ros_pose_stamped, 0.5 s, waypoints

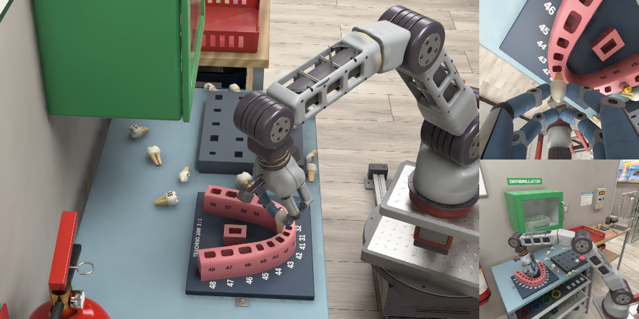R 837 -223 124, -29 11 -95, -38 -93 0, 16, tips 18 -17 146, 18 16 146, -18 8 144, -18 -8 143. Base. Camera 1925 143 1100, -73 -31 -60, -41 91 3
pose: {position: {x: 0.8372, y: -0.2232, z: 0.1239}, orientation: {x: -0.969, y: 0.191, z: 0.154, w: 0.029}}
gripper: {position: 0.0163}
thumb: {thumb_x: 0.0184, thumb_y: -0.0165, thumb_z: 0.1462}
index: {index_x: 0.0184, index_y: 0.0158, index_z: 0.1463}
middle: {middle_x: -0.0184, middle_y: 0.0083, middle_z: 0.1438}
ring: {ring_x: -0.0184, ring_y: -0.0077, ring_z: 0.1434}
base: {forward: 0.0000, left: 0.0000, turn_left: 0.000}

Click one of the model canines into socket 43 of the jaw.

pose: {position: {x: 0.8399, y: -0.2218, z: 0.1162}, orientation: {x: -0.968, y: 0.197, z: 0.152, w: 0.034}}
gripper: {position: 0.0018}
thumb: {thumb_x: 0.0184, thumb_y: -0.0092, thumb_z: 0.1437}
index: {index_x: 0.0184, index_y: 0.0058, index_z: 0.1424}
middle: {middle_x: -0.0184, middle_y: 0.0063, middle_z: 0.1428}
ring: {ring_x: -0.0184, ring_y: -0.0051, ring_z: 0.1424}
